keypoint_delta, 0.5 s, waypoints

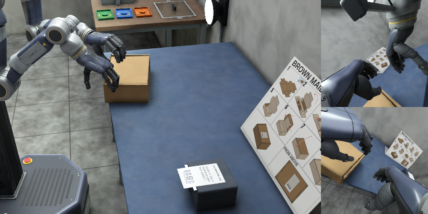R -203 686 1166, 0 100 0, 100 0 1, 72, tips 15 3 125, 21 90 126, 4 90 125, -13 91 122, -27 91 108. L -164 648 1269, 55 75 -37, -64 66 39, 32, tips 15 -23 124, 21 -70 125, 4 -71 125, -12 -71 121, -27 -73 109. Base. Camera 1638, 0 55 83, 100 0 0

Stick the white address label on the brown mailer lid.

R500500500505499501496499501t500501500m500500500r500499500l500502499 L497500482504503511510496509t500500500i501499500m500500500r500500500l500500500 B500500500
